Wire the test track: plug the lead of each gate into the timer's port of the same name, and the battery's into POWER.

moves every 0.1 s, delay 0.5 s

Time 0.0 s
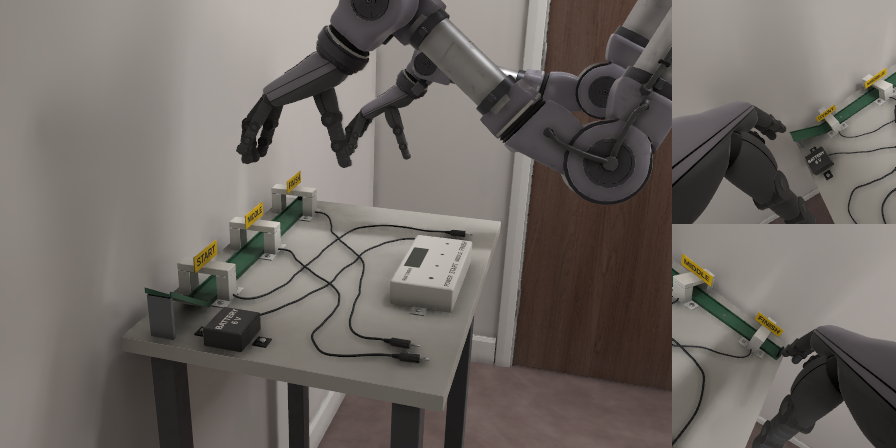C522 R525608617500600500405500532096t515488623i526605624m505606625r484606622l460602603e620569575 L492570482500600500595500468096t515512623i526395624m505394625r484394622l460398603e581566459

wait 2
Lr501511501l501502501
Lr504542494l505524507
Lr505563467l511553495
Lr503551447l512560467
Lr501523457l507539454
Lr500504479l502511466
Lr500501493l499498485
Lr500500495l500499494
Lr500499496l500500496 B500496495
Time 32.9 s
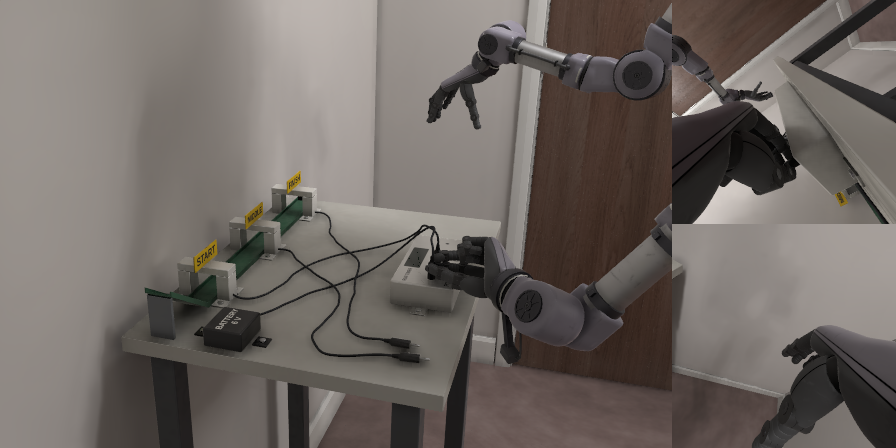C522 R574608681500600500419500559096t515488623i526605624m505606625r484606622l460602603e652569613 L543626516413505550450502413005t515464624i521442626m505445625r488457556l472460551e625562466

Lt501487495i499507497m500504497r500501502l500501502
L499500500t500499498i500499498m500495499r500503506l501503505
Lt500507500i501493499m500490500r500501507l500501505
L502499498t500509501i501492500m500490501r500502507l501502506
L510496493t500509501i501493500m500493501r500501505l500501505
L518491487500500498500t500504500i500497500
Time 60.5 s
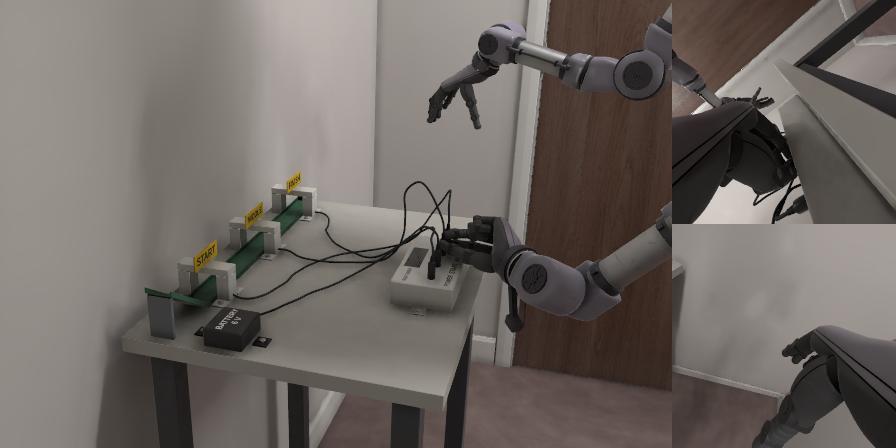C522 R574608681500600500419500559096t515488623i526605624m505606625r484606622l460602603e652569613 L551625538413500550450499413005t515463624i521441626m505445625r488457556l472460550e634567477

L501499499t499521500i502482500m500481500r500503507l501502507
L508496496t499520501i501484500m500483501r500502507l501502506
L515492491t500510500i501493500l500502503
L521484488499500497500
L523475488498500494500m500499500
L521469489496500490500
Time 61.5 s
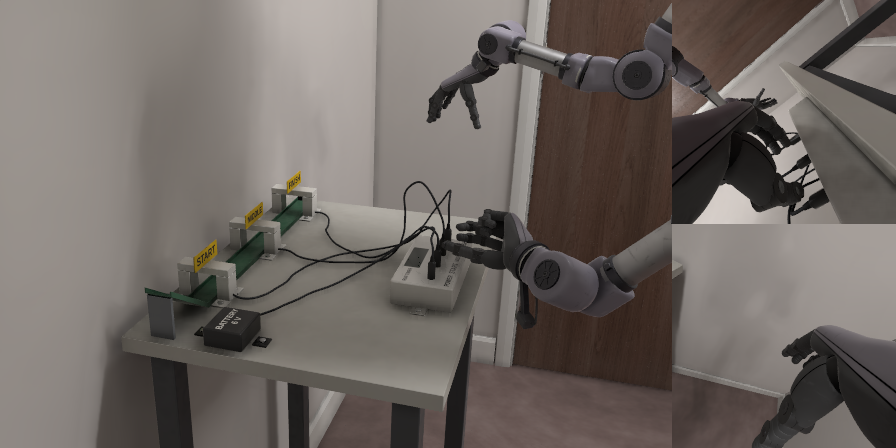C522 R574608681500600500419500559096t515488623i526605624m505606625r484606622l460602603e652569613 L556620535413502550450500413047t515484624i523422626m505422626r489460566l473463559e642561469

L506482498499500494500
L503491499
hold
hold
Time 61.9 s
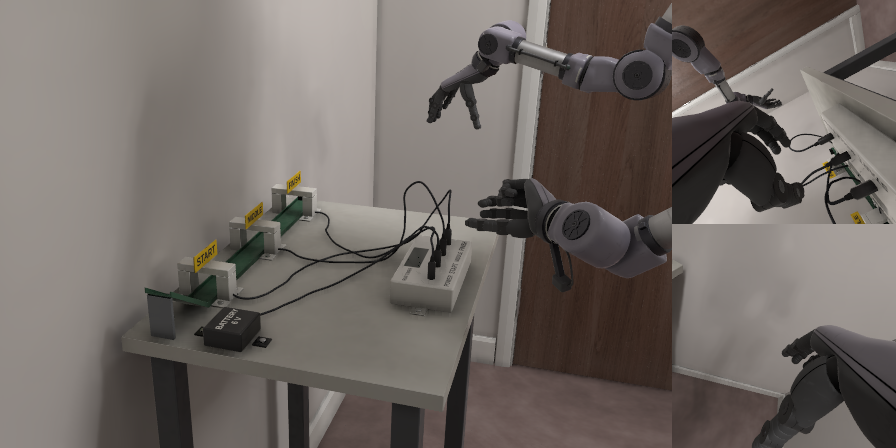C522 R574608681500600500419500559096t515488623i526605624m505606625r484606622l460602603e652569613 L563608532415521549451503413048t515484624i523422626m505422625r489460566l473463559e647547454

L500500500
hold
hold
hold
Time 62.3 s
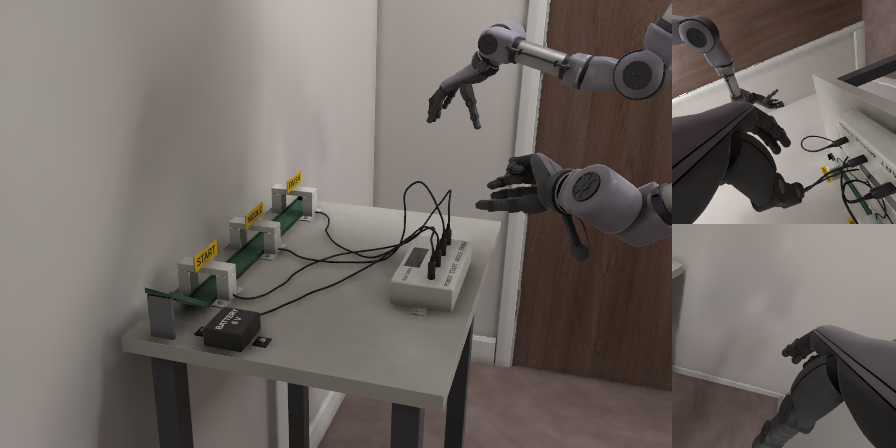C522 R574608681500600500419500559096t515488623i526605624m505606625r484606622l460602603e652569613 L565602531417529548451505413048t515484624i523422626m505422625r489460566l473463559e647542450

hold
hold
hold
hold
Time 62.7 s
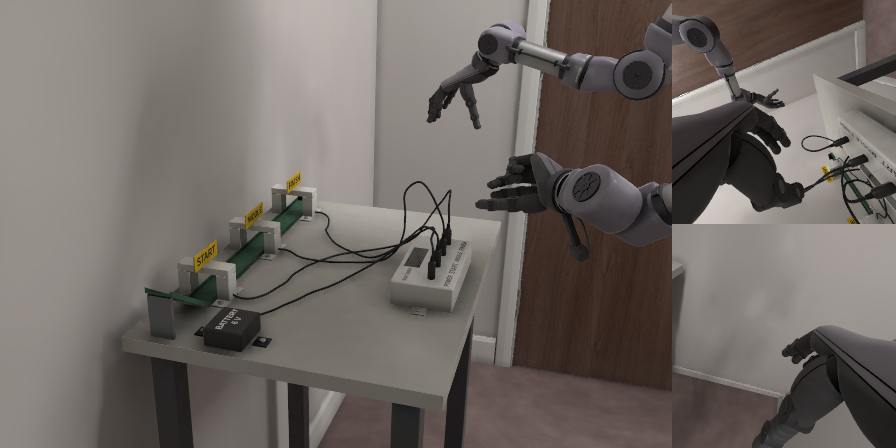C522 R574608681500600500419500559096t515488623i526605624m505606625r484606622l460602603e652569613 L565602531417528548451505413048t515484624i523422626m505422625r489460566l473463559e647542450

hold
hold
hold
hold
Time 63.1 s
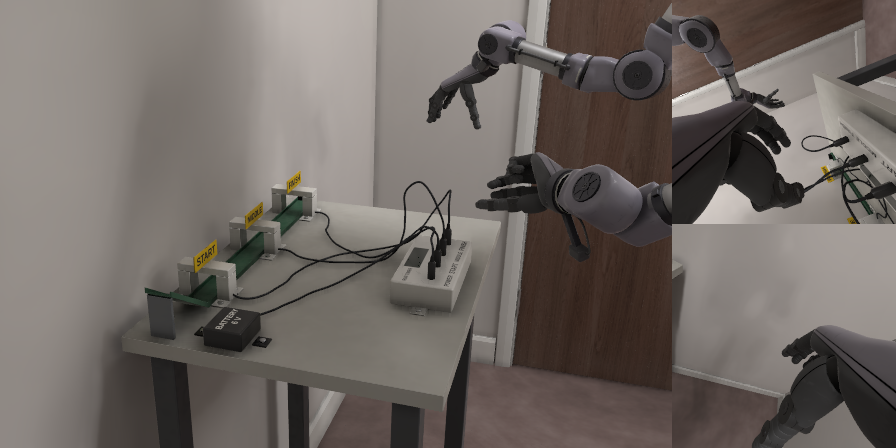C522 R574608681500600500419500559096t515488623i526605624m505606625r484606622l460602603e652569613 L565602531417528548451505413048t515484624i523422626m505422625r489460566l473463559e647542450

done
